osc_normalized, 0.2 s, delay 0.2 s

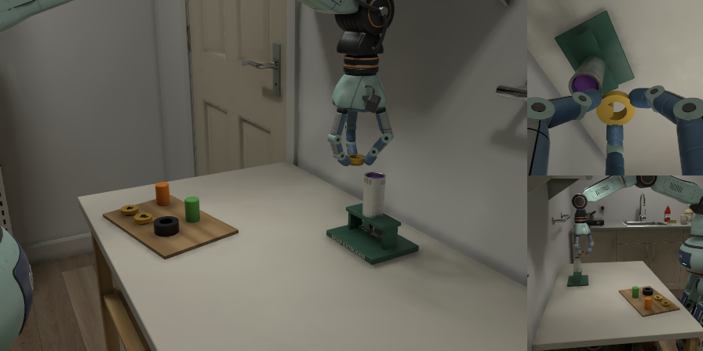R 672 10 174, 0 0 -100, -55 84 1, 32, tips 0 -23 146, 21 12 145, -21 12 146. Base. Camera 64 -688 454, 48 81 -33, 86 -51 -1

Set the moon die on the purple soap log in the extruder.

[0.035, -0.028, -0.029, 0.000, 0.000, 0.000, 0.76, 0.000, 0.000, 0.000, 0.000, 0.000, 0.000, 0.000, 0.000, 0.000, 0.000, 0.000, 0.000]
